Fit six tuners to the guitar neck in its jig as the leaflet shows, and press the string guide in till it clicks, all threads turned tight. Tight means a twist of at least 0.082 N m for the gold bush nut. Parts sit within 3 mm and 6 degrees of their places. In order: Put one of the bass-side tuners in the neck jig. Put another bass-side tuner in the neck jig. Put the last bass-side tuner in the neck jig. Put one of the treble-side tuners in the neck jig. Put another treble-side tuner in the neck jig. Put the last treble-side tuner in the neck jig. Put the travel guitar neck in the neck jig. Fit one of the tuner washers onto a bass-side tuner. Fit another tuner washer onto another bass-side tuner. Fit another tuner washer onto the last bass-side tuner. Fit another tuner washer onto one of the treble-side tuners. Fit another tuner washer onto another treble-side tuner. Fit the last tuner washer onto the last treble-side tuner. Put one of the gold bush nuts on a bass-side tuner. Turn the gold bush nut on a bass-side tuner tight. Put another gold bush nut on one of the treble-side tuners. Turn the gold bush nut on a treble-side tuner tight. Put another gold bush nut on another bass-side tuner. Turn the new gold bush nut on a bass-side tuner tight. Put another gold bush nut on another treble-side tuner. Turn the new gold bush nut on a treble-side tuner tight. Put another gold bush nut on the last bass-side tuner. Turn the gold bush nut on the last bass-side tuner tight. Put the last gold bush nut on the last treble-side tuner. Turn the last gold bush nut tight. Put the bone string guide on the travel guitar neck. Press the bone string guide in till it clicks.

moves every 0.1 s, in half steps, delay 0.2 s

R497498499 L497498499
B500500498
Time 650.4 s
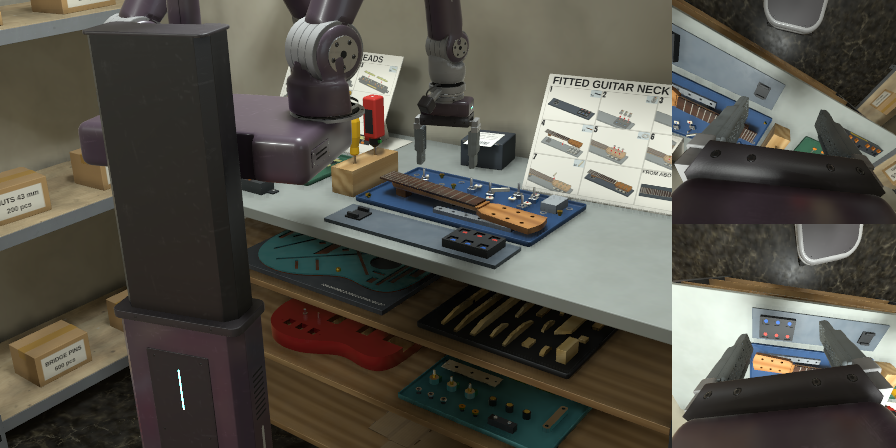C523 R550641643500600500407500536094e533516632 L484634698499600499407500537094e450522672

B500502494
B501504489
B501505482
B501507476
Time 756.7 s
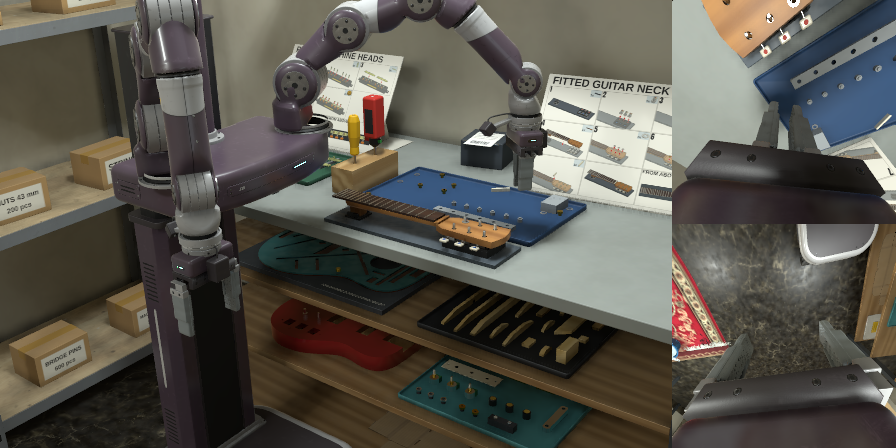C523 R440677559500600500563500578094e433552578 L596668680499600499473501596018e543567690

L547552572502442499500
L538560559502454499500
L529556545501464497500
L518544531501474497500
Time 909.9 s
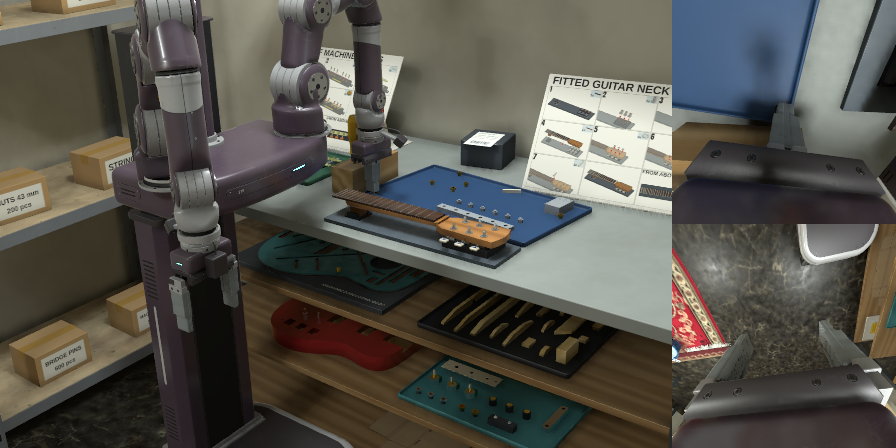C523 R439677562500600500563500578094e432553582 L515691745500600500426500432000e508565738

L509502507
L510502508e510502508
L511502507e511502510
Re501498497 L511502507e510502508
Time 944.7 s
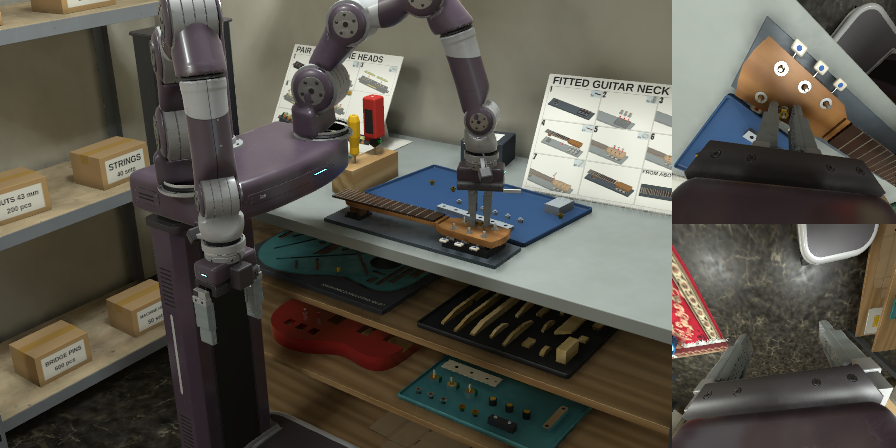C523 R450677551500600500563500578094e443553572 L568682662500600500400500502018e541561672

L498498501500456500500
hold
hold
hold
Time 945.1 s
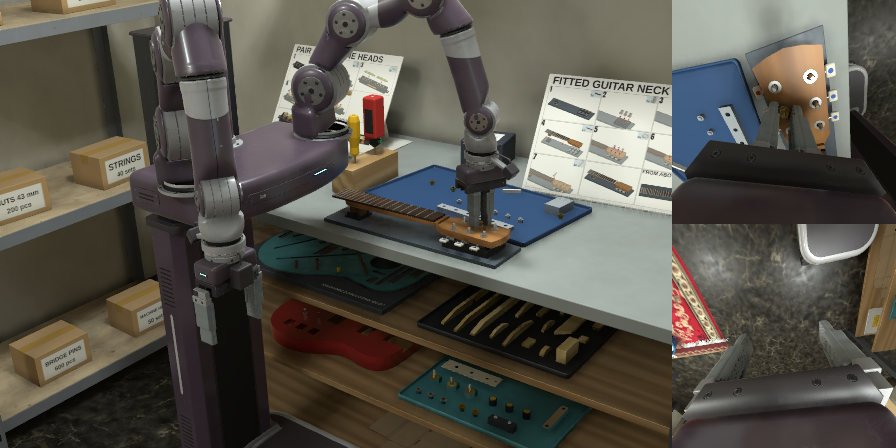C523 R450677551500600500563500578094e443553572 L568682662500600500407500462018e541561672

L498498501500500500489
hold
hold
hold
L498500501500526500500
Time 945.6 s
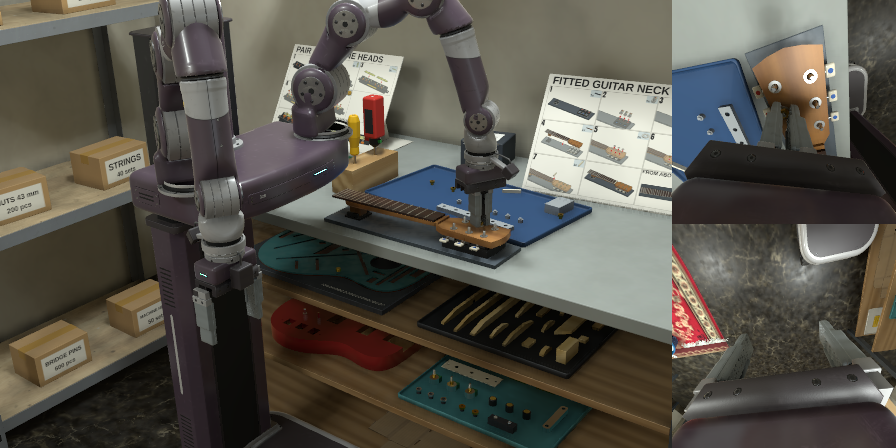C523 R450677551500600500563500578094e443553572 L568682662499600500407500462011e541561672

L498500501500572500500
L498500501500606500500
L499500503500614500500
L499500503500616500500
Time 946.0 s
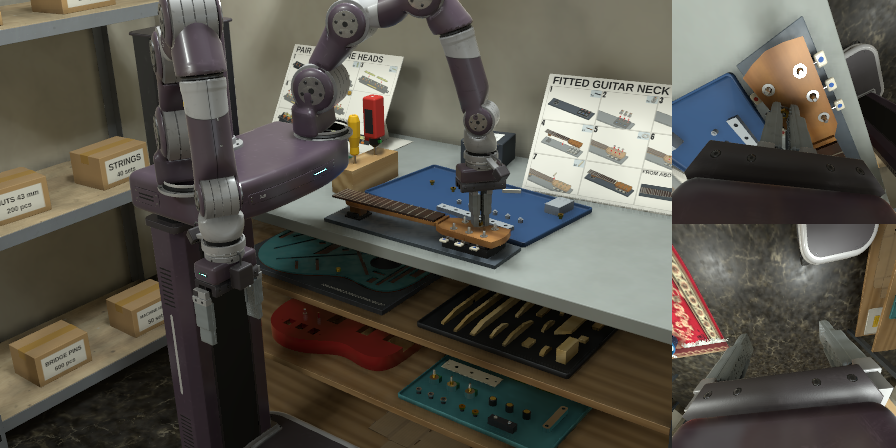C523 R450677551500600500563500578094e443553572 L568682662500600500400500507011e541561672

L498500501501616502500
L498500501501616502500
L498500501500616500500
L498500501500616500500
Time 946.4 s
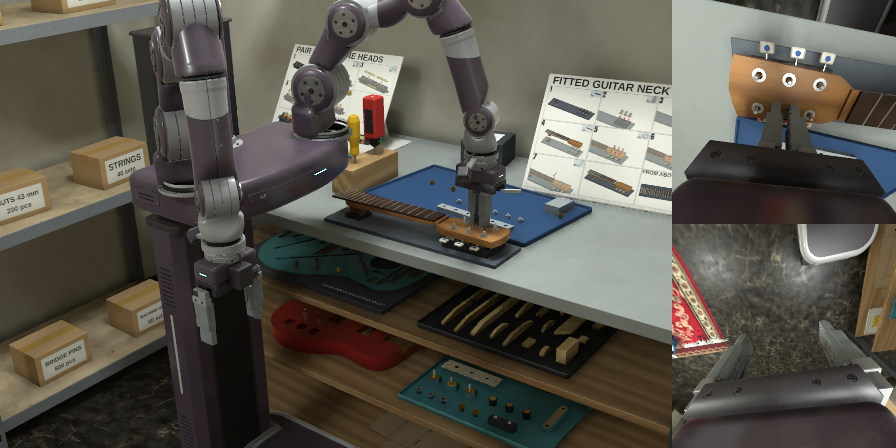C523 R450677551500600500563500578094e443553572 L568682662499600501442499581011e541561672

L498500501500616500500
L498500501500616500500
L498500501500616500500
L498500501501616502500
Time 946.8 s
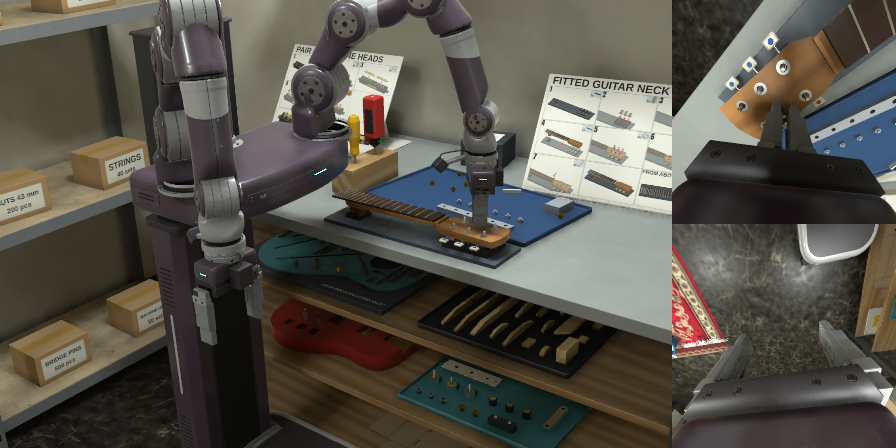C523 R450677551500600500563500578094e443553572 L568682662500600500524500597011e541561672

L498500501501616502500
L498500501500616500500
L498500501500616500500
L498500501500616500500
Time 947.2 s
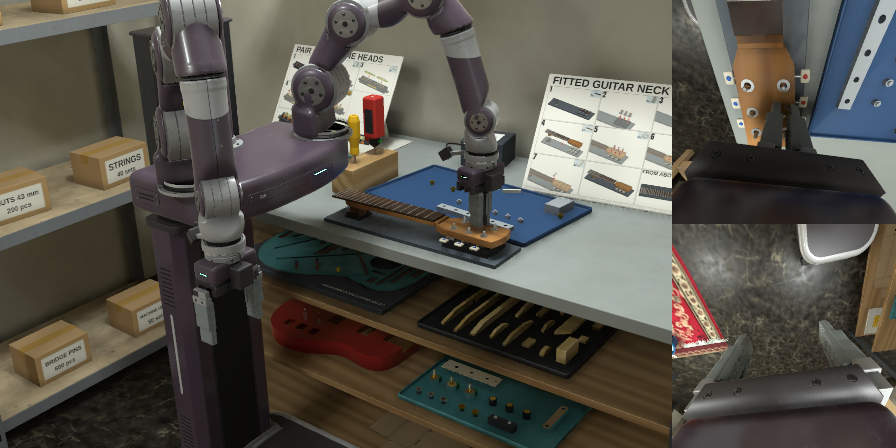C523 R450677551500600500563500578094e443553572 L568682662499600500590501544011e541561672

L498500501500616500500
L498500501500616500500
L498500501500616500500
L498500501500616500500
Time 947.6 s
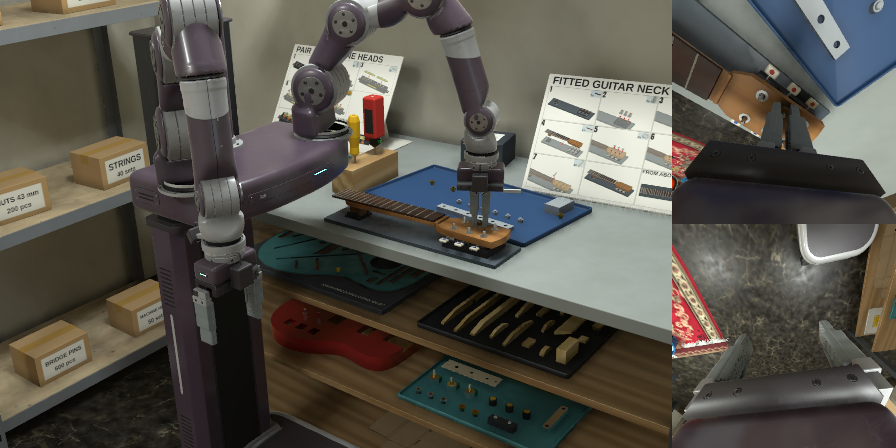C523 R450677551500600500563500578094e443553572 L568682662499600500591501459011e541561672

L498498501500616500500
L498498501500616500500
L498498501500616500500
L498498501500590500500
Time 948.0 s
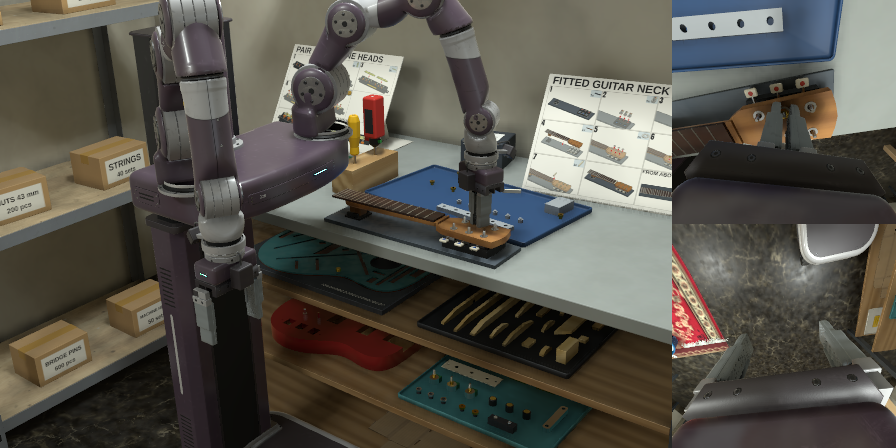C523 R450677551500600500563500578094e443553572 L568682662499600501527501404011e541561672

L498498501500544500500
hold
hold
L498498501498500501510
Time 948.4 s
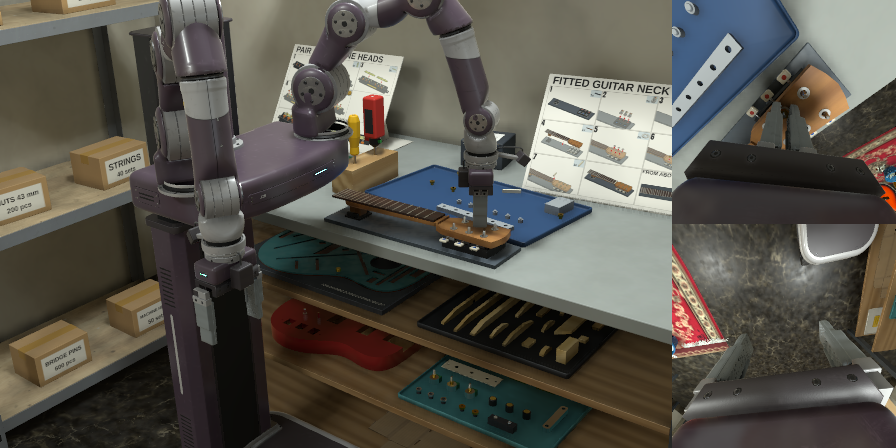C523 R450677551500600500563500578094e443553572 L568682662500600501486501401011e541561672

L498498501500500500507
hold
hold
L501500502498492501500
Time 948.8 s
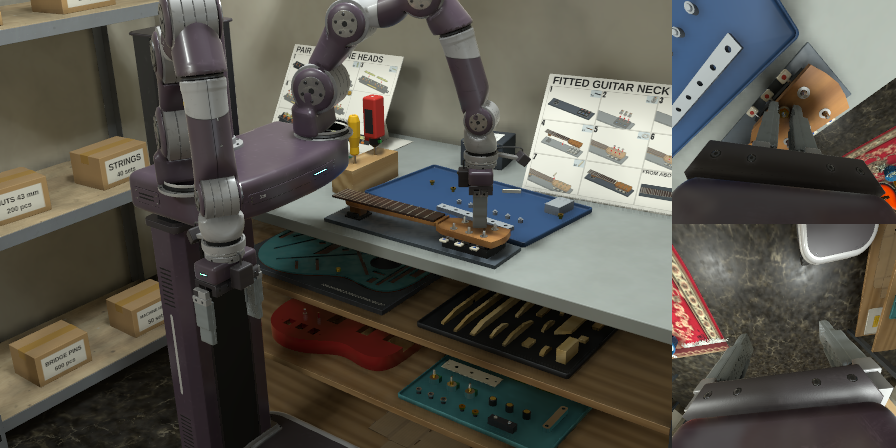C523 R450677551500600500563500578094e443553572 L568682662500600501486501401018e541561672

L501500502497452499500
L498498501499408498500
L497496502500388500500
L498498501500384500500
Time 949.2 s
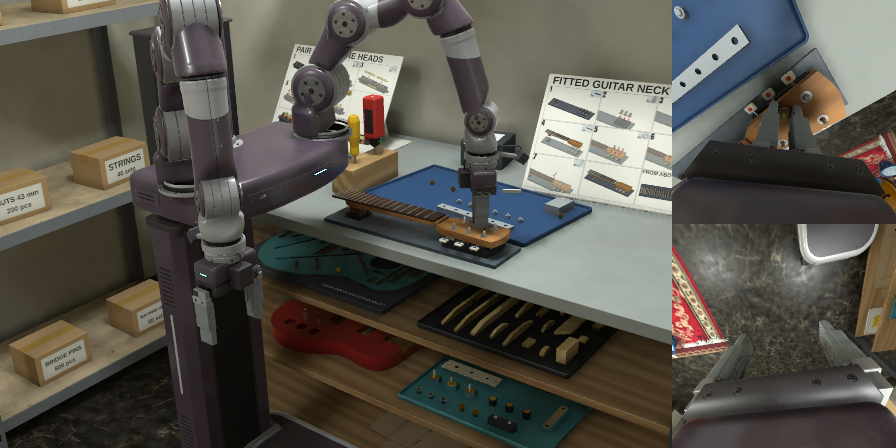C523 R450677551500600500563500578094e443553572 L568682662500600500522500402018e541561672

L500500500500384500500
L498500501500384500500
L499498503500384500500
L498498501500384500500
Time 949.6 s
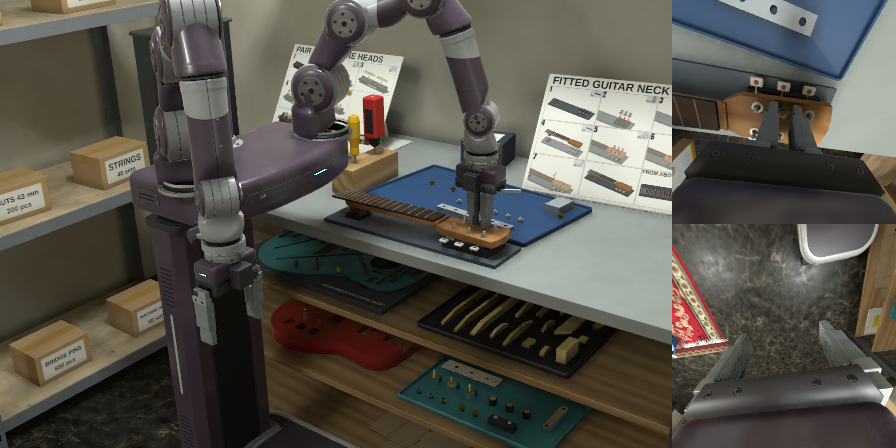C523 R450677551500600500563500578094e443553572 L568682662500600500589501454018e541561672

L498498501500384500500
L498498501500384500500
L498498501500384500500
L498498501500384500500
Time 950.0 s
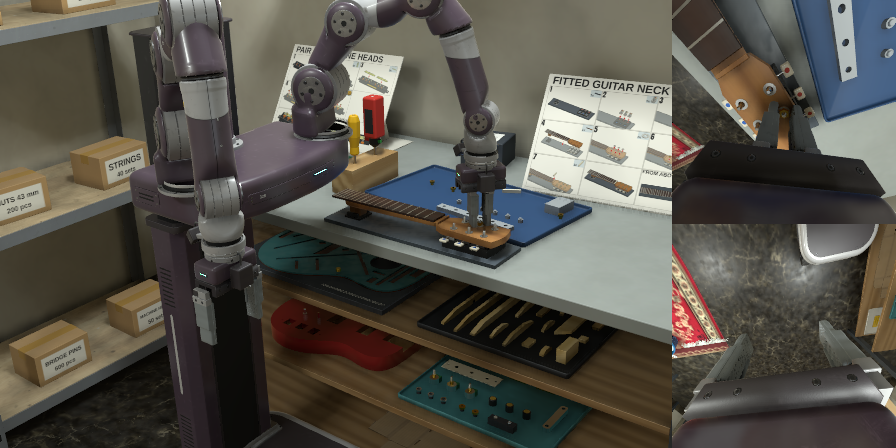C523 R450677551500600500563500578094e443553572 L568682662500600501592500538018e541561672

L499498503499384498500
L499500503499384498500
L498500501498384501500
L498498501498384501500
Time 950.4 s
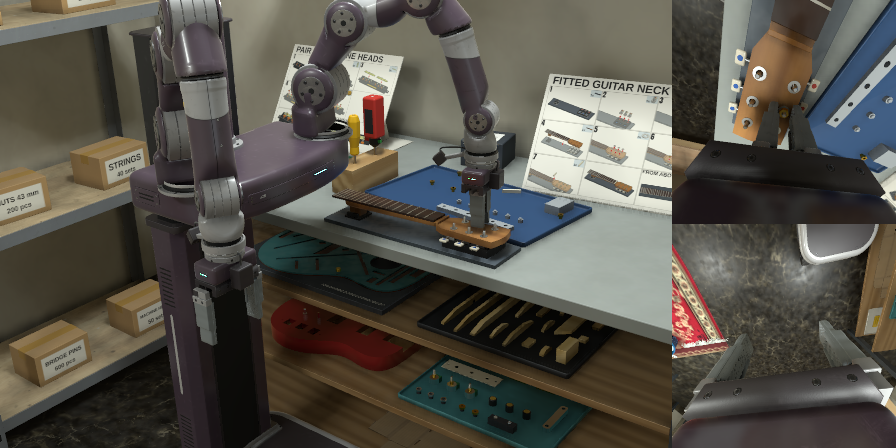C523 R450677551500600500563500578094e443553572 L568682662500600501530499595018e541561672

L498498501500384500500
L498498501500384500500
L498498501499386498500
L498498501499384498500
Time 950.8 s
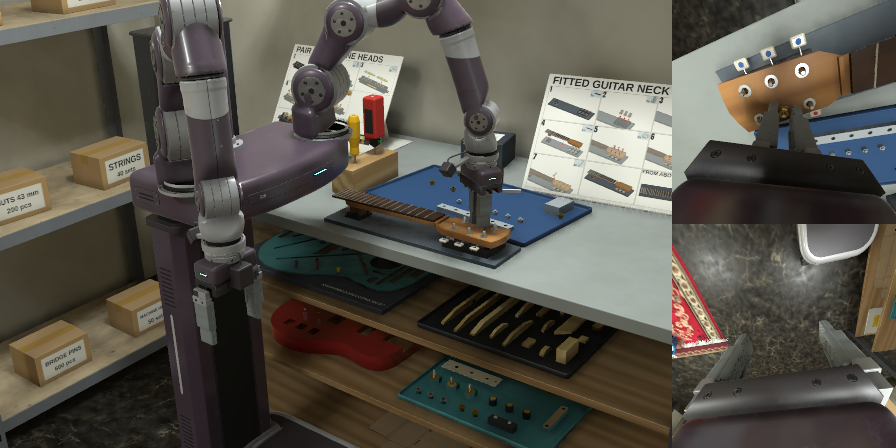C523 R450677551500600500563500578094e443553572 L568682662499600501446499584018e541561672

L498500501500384500500
L498500501500384500500
L500498500499384498500
Re498500501 L501498502499392498500e506496499
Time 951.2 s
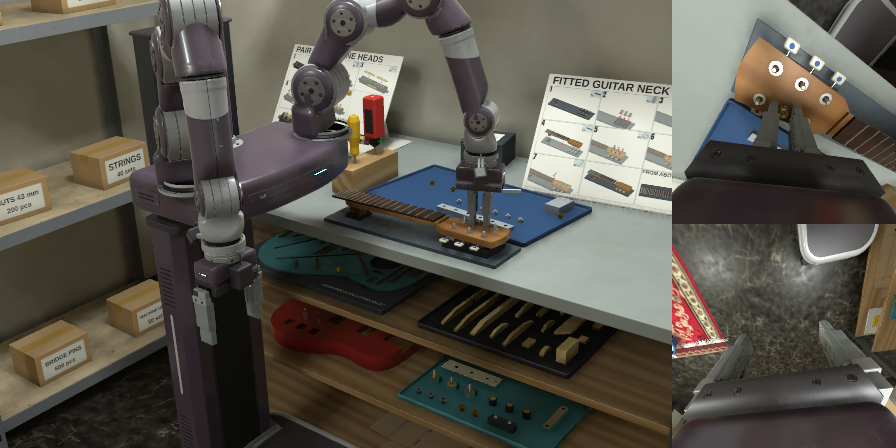C523 R450677551500600500563500578094e443553572 L568682662499600501401499513018e541562672

L499498503500432500500
hold
hold
hold
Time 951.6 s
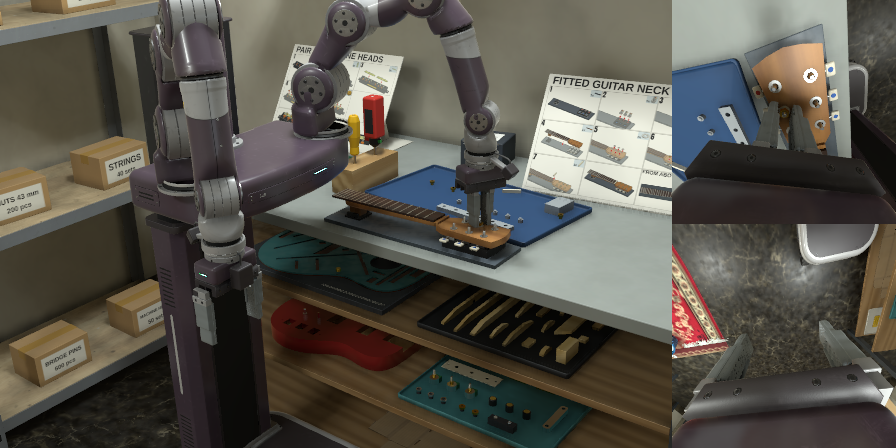C523 R450677551500600500563500578094e443553572 L568682662499600501408500462018e542561672

L498498501500500500489
hold
hold
hold
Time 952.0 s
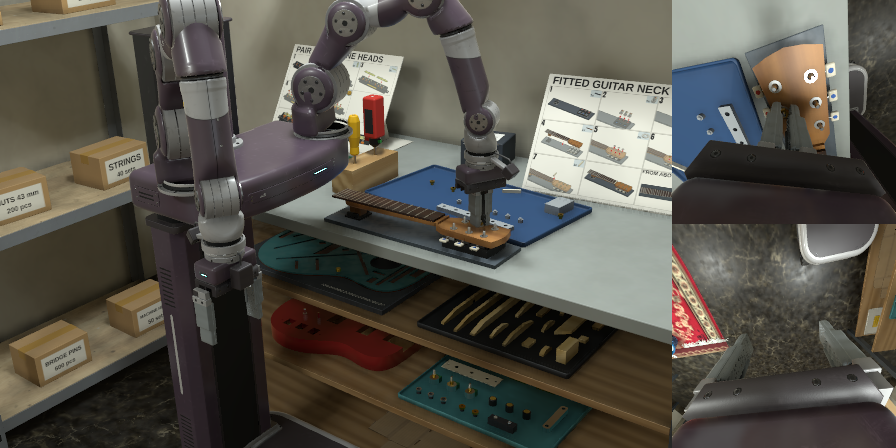C523 R450677551500600500563500578094e443553572 L568682662499600501408500462011e541561672

L498500501500526500500
L498500501500572500500
L498500501500606500500
L498500501500616500500
L498500501498616501500
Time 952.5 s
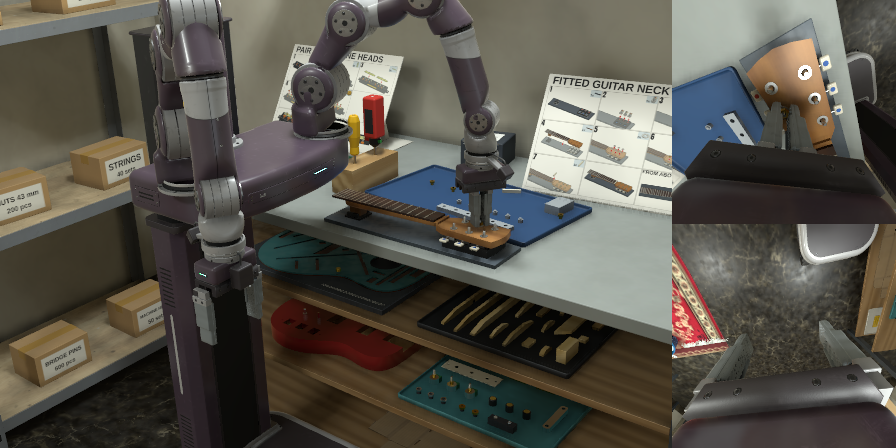C523 R450677551500600500563500578094e443553572 L568682662500600501400500496011e541561672

L498500501499614503500
L498500501501616502500
L498500501500616500500
L498500501500616500500
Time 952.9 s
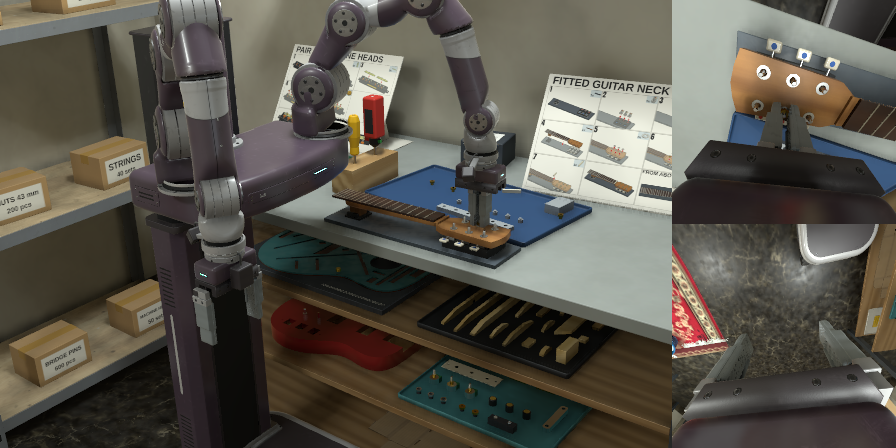C523 R450677551500600500563500578094e443553572 L568682662499600500433499574011e541561672

L498500501500616500500
L498500501500616500500
L498500501500616500500
L498500501500616500500
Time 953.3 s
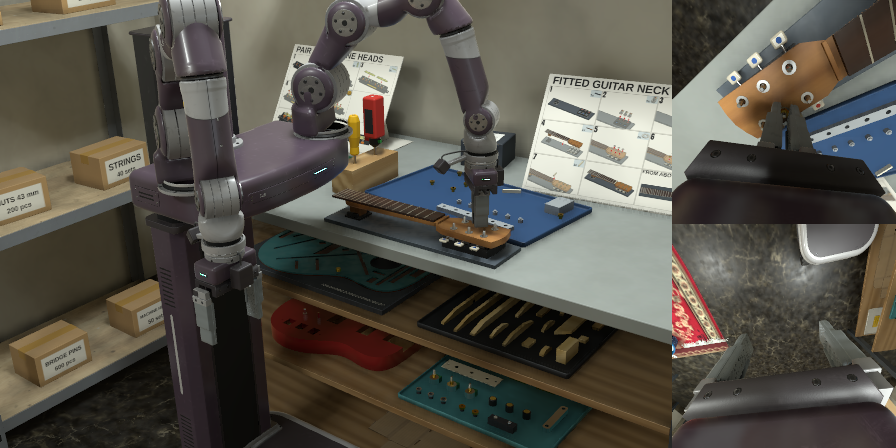C523 R450677551500600500563500578094e443553572 L568682662500600500514500599011e541561672

L498500501502616499500
L498500501502616499500
L498500501500616500500
L499500503501616502500
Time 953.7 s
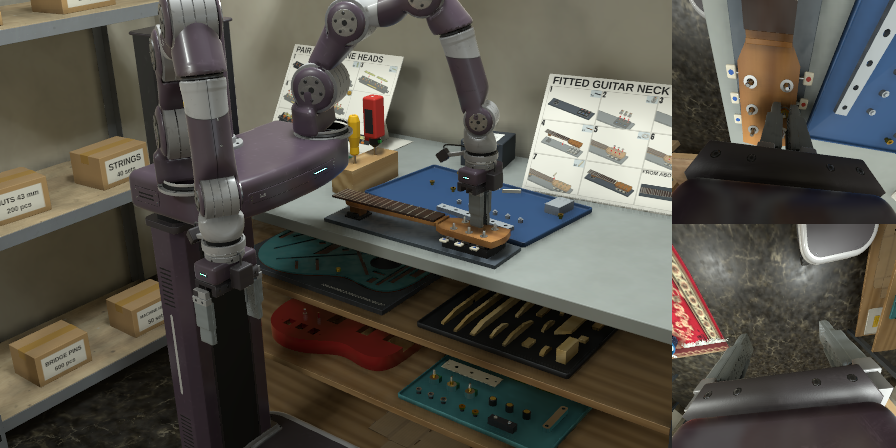C523 R450677551500600500563500578094e443553572 L568682662500600500585500553011e541561672

L499500503500616500500
L498500501500616500500
L498500501500616500500
L498500501500616500500
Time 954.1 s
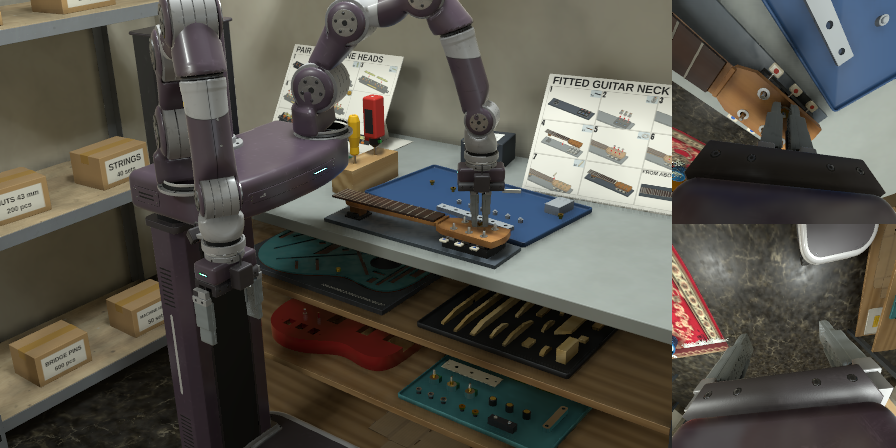C523 R450677551500600500563500578094e443553572 L568682662499600500595501469011e541561672

L498500501500616500500
L498500501500616500500
L498500501500616500500
L498498501500590500500
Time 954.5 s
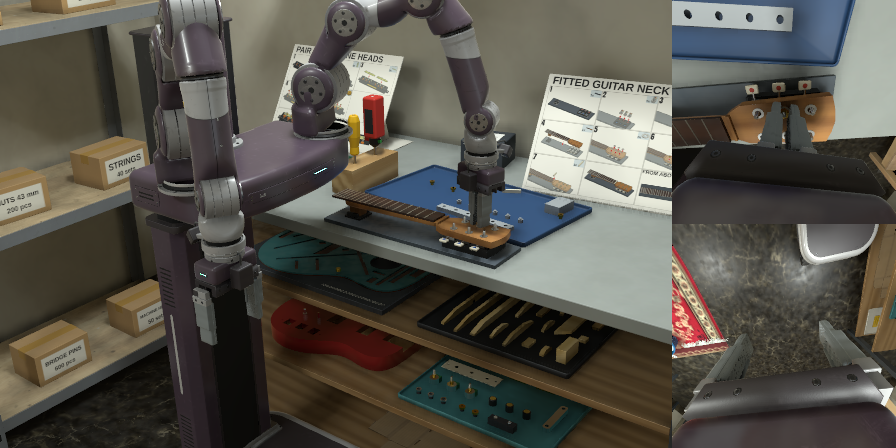C523 R450677551500600500563500578094e443553572 L568682662499600501538501407011e541561672

L498498501500544500500
hold
hold
L498498501500500500510
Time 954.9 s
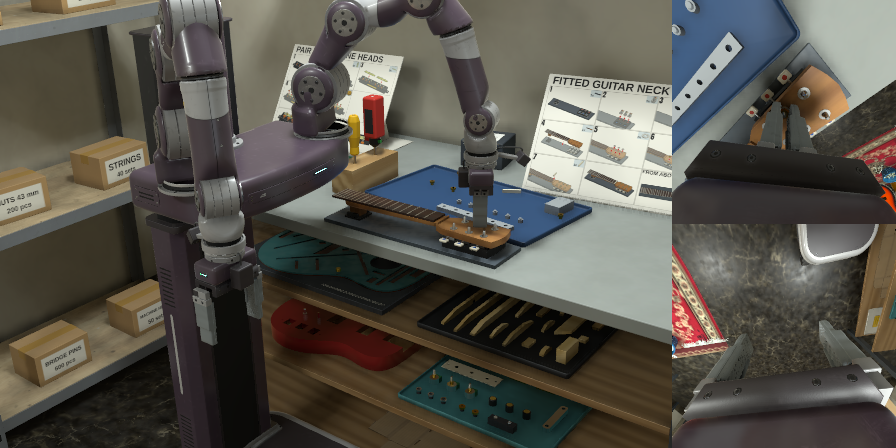C523 R450677551500600500563500578094e443553572 L568682662499600501486501401011e541561672

L498498501500500500507
hold
hold
L501500502500492500500
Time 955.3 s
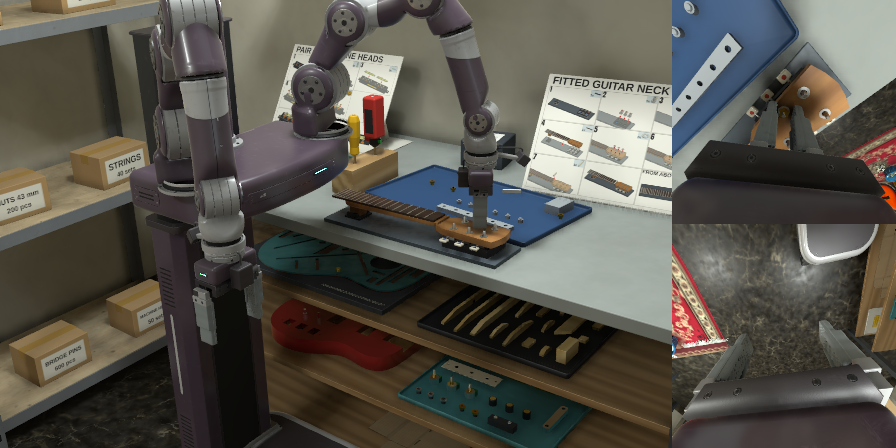C523 R450677551500600500563500578094e443553572 L568682662499600501486501401018e541561672

L501500502499452498500
L498498501499408498500
L498496501498388501500
L498498501498384501500
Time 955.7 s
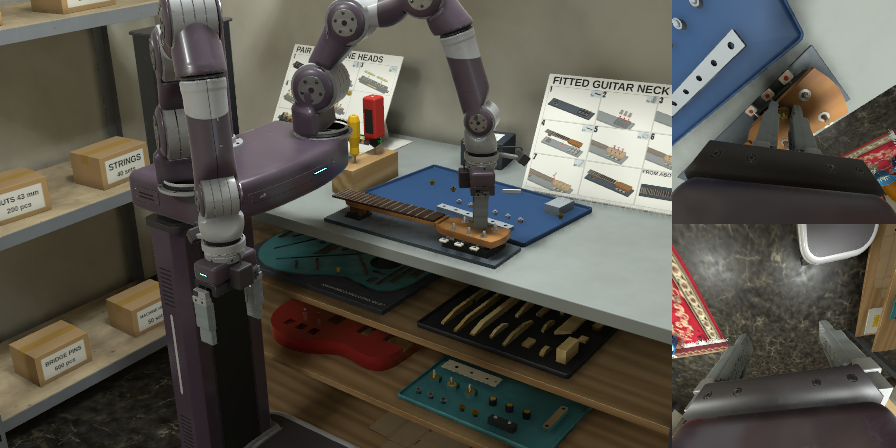C523 R450677551500600500563500578094e443553572 L568683662500600501511501401018e541561672

L498500501500384500500
L498498501500384500500
L498498501500384500500
L499498503500384500500
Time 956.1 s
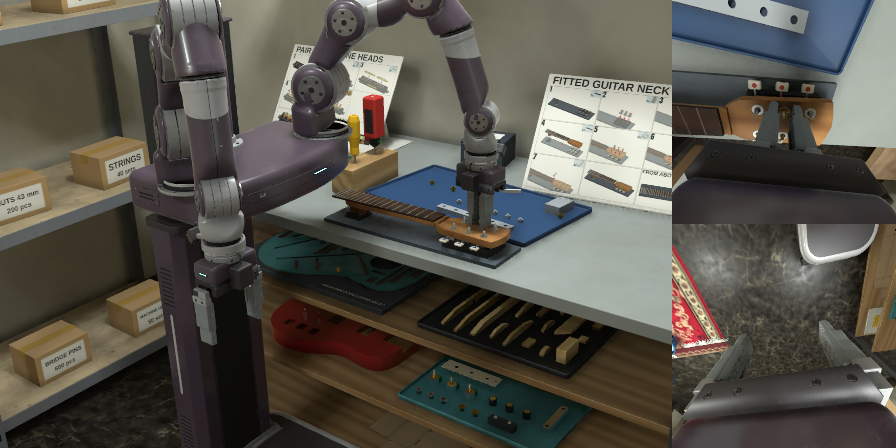C523 R450677551500600500563500578094e443553572 L568682662499600500583501444018e541561672

L498498501500384500500
L498498501500384500500
L498500501500384500500
L498500501500384500500
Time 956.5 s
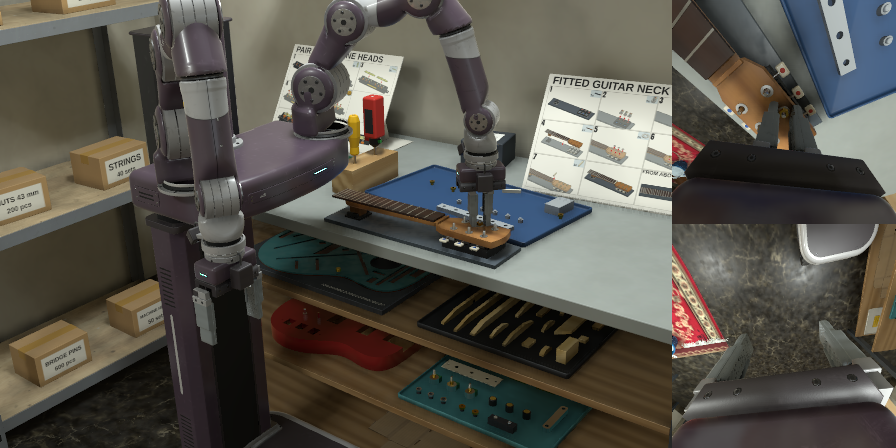C523 R450677551500600500563500578094e443553572 L568682662500600500596500528018e541561672

L498498501500384500500
L499498503500384500500
L499498503499384498500
L498500501499384498500
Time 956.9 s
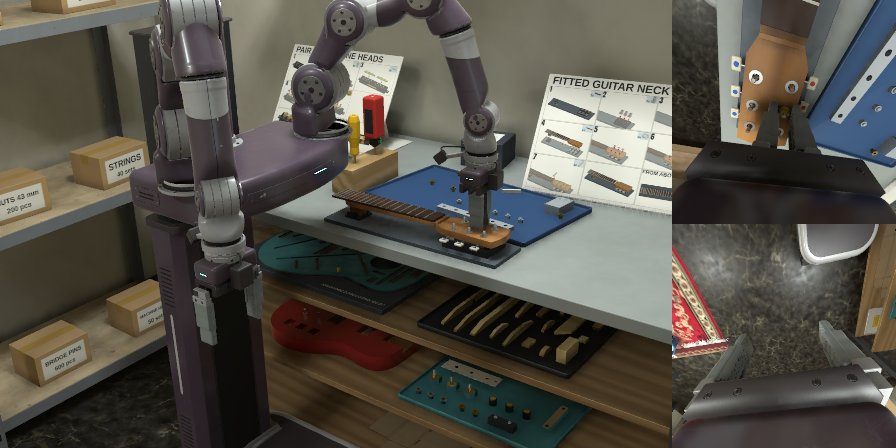C523 R450677551500600500563500578094e443553572 L568682662499600501540500592018e541561672

L498498501500386500500
L500498500498386501500
L500498500499384498500
L498500501499384498500
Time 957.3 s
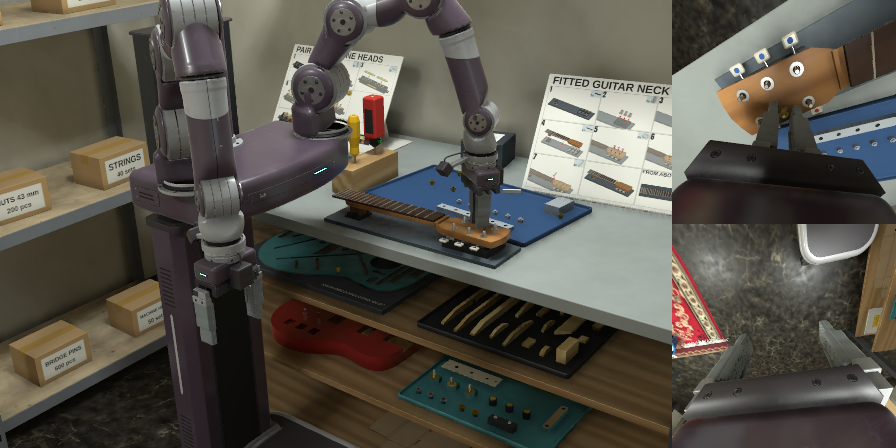C523 R450677551500600500563500578094e443553572 L568682662499600501456499590018e541561672

L498498501500384500500
L499498503500384500500
L498498501499384498500
L498498501499392498500
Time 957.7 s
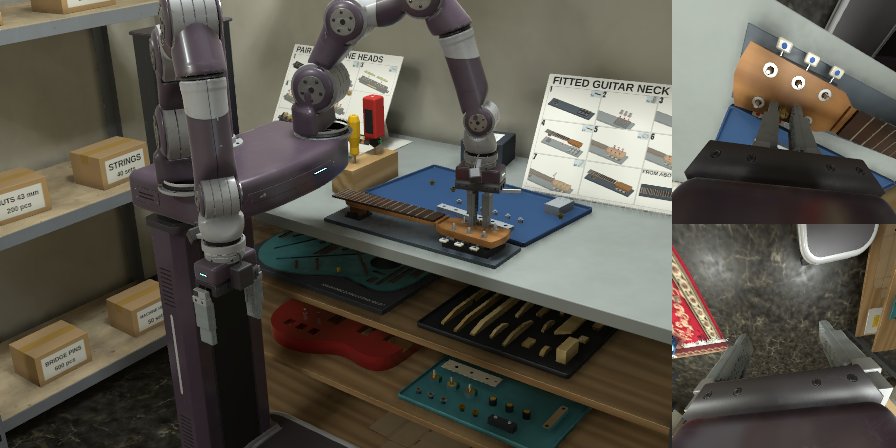C523 R450677551500600500563500578094e443553572 L568682662499600501403499524018e541562672

L498498501500432500500
hold
hold
L498500501499500498500
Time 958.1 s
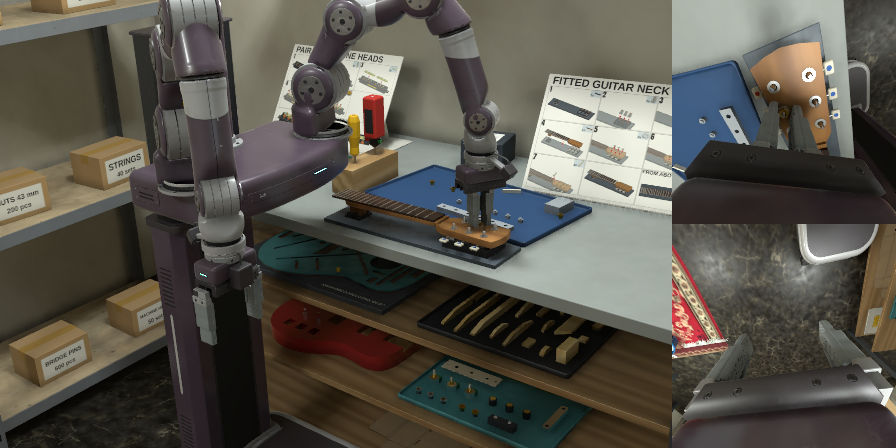C523 R450677551500600500563500578094e443553572 L568682662499600501407500462018e541561672

hold
L499498503500500500500
hold
hold
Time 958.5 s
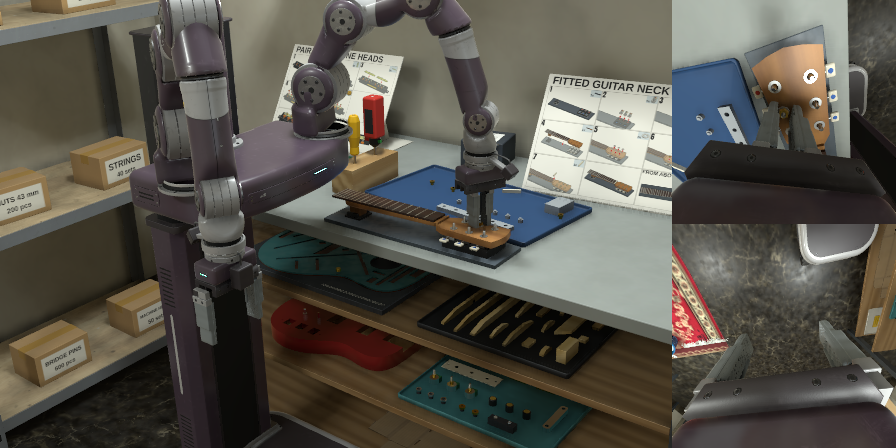C523 R450677551500600500563500578094e443553572 L568682662500600500408500462018e541561672

L498498501500500500489
hold
hold
hold
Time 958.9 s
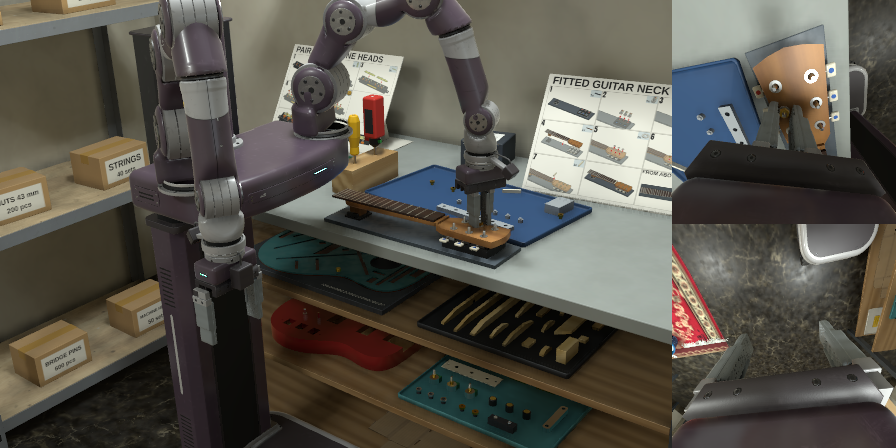C523 R450677551500600500563500578094e443553572 L568682662499600501408500462011e541561672

L498498501500508500500
L498500501500548500500
L498500501500592500500
L498500501500612500500
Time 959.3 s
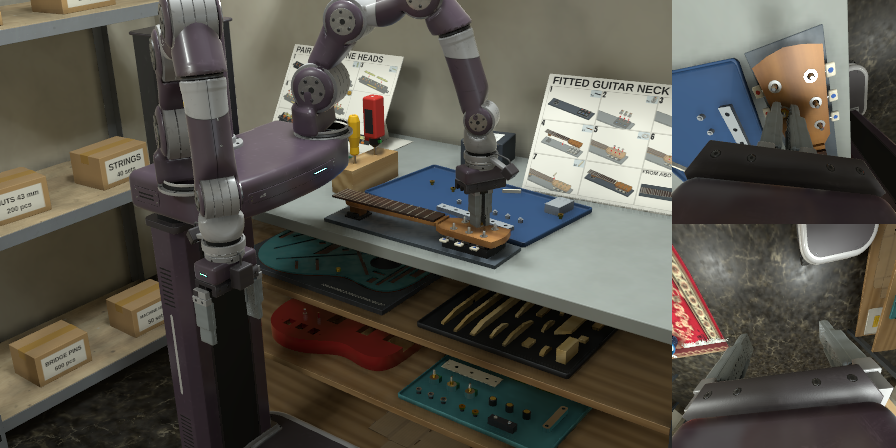C523 R450677551500600500563500578094e443553572 L568682662500600501405500468011e541561672

L498500501500616500500
Re498500501 L498500501501616502500e508498498
L498500501501616502500
L498500501501616502500
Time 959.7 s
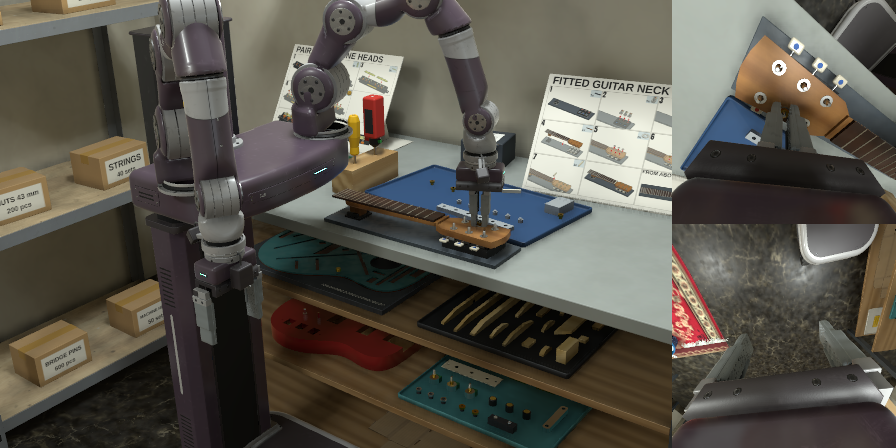C523 R450677551500600500563500578094e443553572 L568682662500600500413500549011e541561672

L498500501500616500500
L498500501500616500500
L498500501501616502500
L498500501501616502500
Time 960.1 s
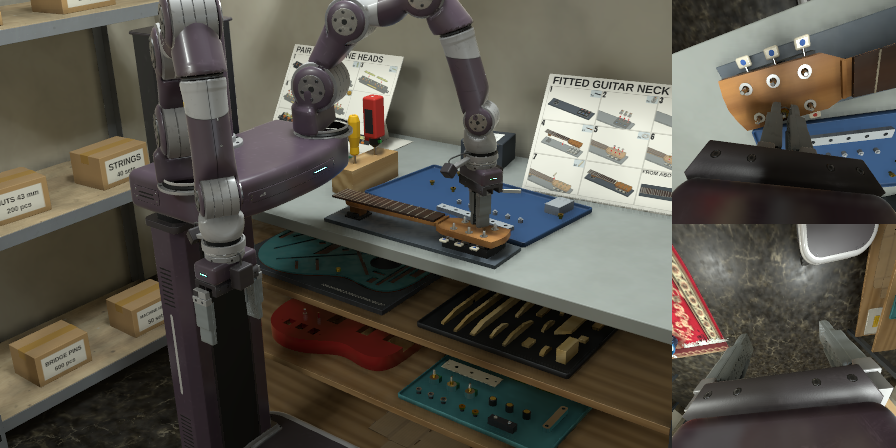C523 R450677551500600500563500578094e443553572 L568682662500600500482500598011e541561672

L498500501500616500500
L498500501500614500500
L498500501500614500500
L498500501500616500500
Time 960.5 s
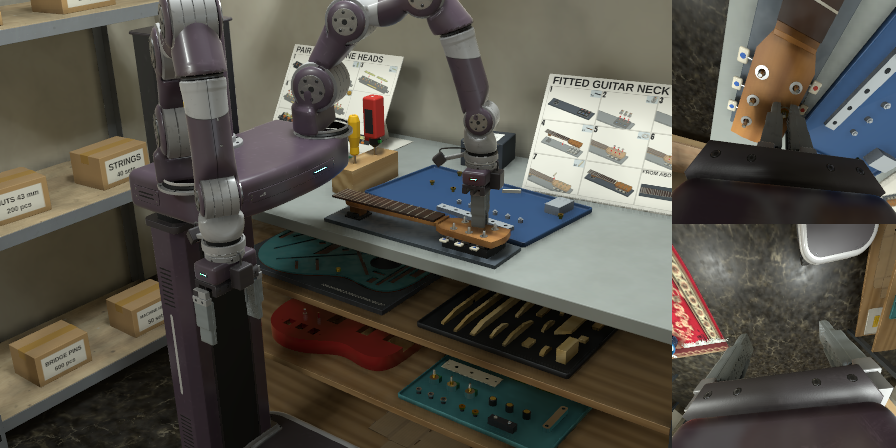C523 R450677551500600500563500578094e443553572 L568682662500600500563500577011e541561672

L499500503500616500500
L499500503500616500500
L498500501502616499500
L498500501502616499500
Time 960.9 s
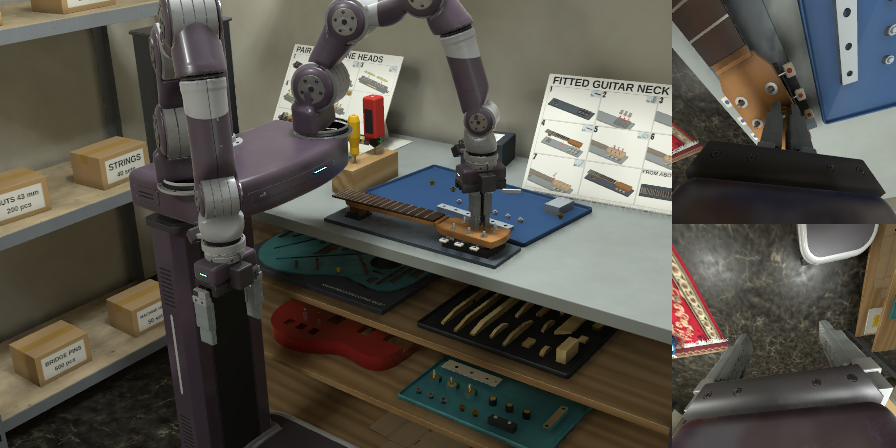C523 R450677551500600500563500578094e443553572 L568682662499600500600501501011e542561672

L499500503500616500500
L499500503500616500500
L498500501500616500500
L498498501500616500500
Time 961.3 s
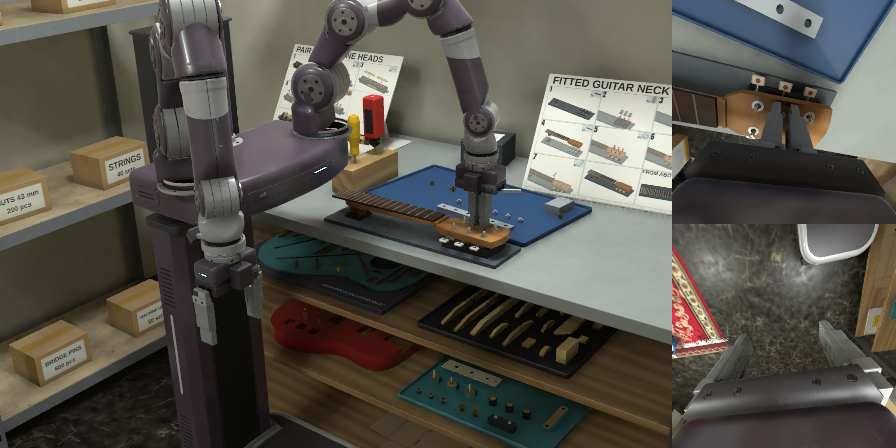C523 R450677551500600500563500578094e443553572 L568682662499600500565501424011e541561672

L498498501500608500500
L498498501500566500500
L500498500500524500500
hold
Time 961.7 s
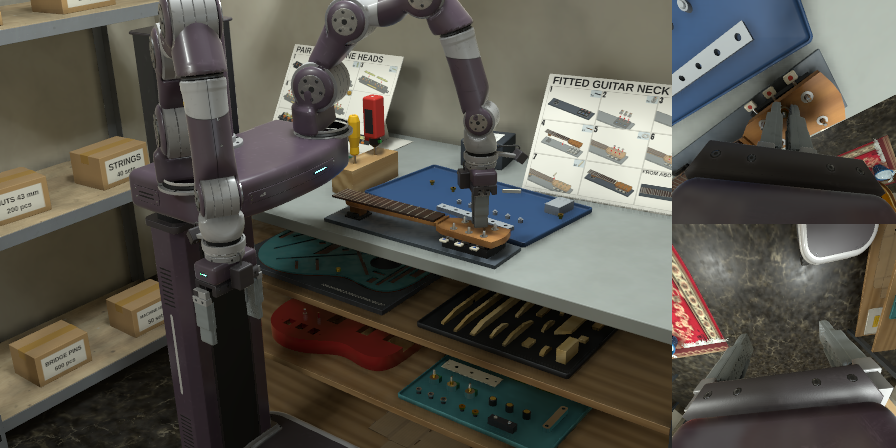C523 R450677551500600500563500578094e443553572 L568682662500600501491501400011e541561672

hold
L498498501499500498510
L498498501499500498507
hold
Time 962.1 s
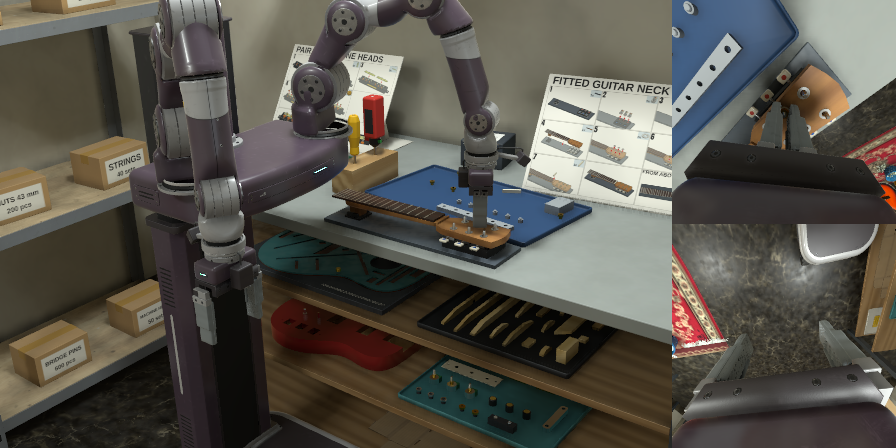C523 R450677551500600500563500578094e443553572 L568682662499600501486501401011e541561672

hold
L499500503500492500500
L499498503500450500500
L498498501500408500500
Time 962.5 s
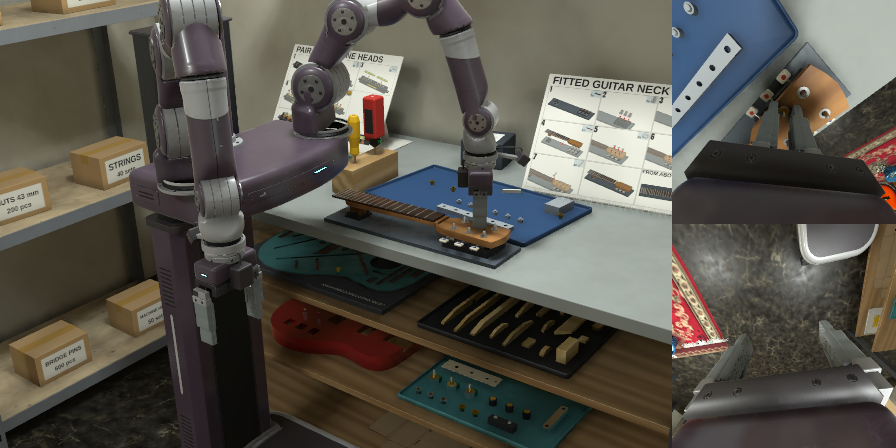C523 R450677551500600500563500578094e443553572 L568682662500600500487500401018e541561672

L500498500498388501500
L500498500498384501500
L498498501500384500500
L498498501500384500500
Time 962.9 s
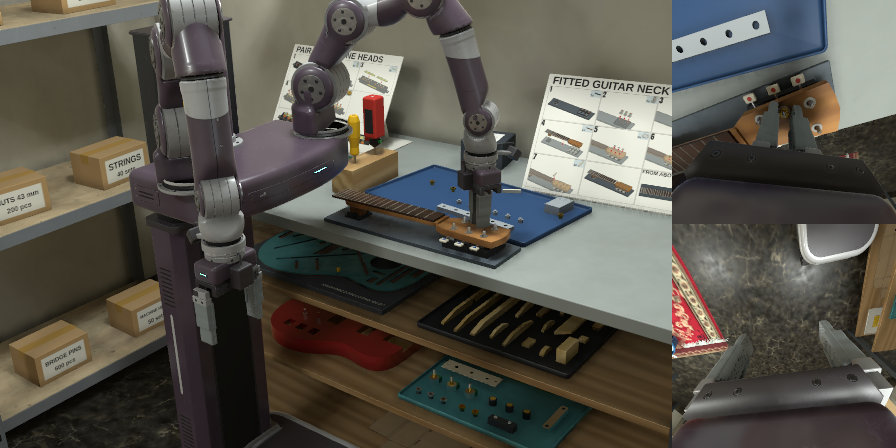C523 R450677551500600500563500578094e443553572 L568682662499600500552500414018e541561672

L498500501500384500500
L499500503500384500500
L498498501500382500500
L498498501500384500500
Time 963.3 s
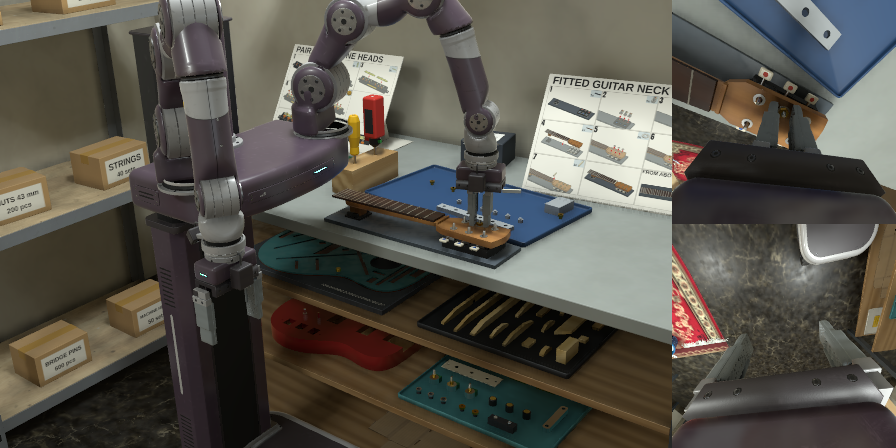C523 R450677551500600500563500578094e443553572 L568682662499600500599501484018e541561672

L498498501500384500500
L498498501500384500500
L498498501500384500500
L499500503500384500500
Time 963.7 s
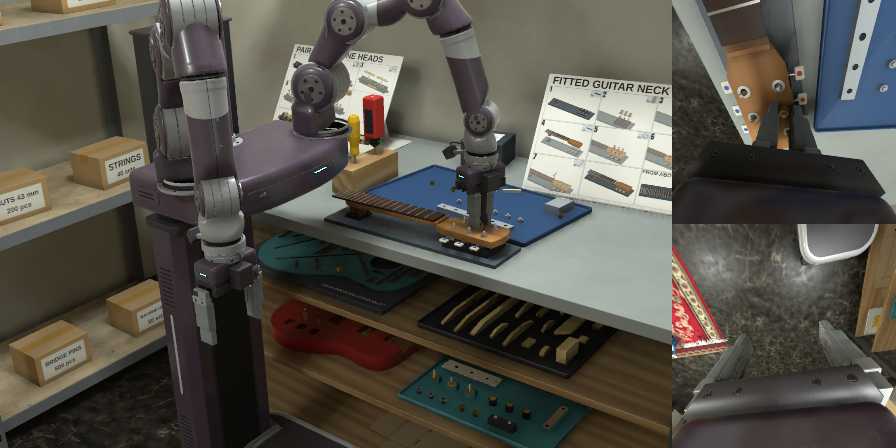C523 R450677551500600500563500578094e443553572 L568682662499600500575500566018e541561672

L499500503499384498500
L498498501499384498500
L498498501500384500500
L498498501498384501500
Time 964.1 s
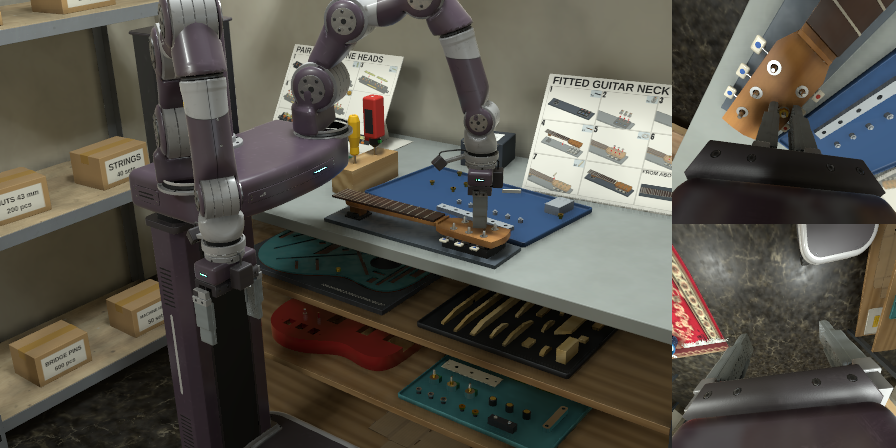C523 R450677551500600500563500578094e443553572 L568682662500600501498499600018e541561672

L498498501499384498500
L498498501499384498500
L498500501500384500500
L501498502500384500500
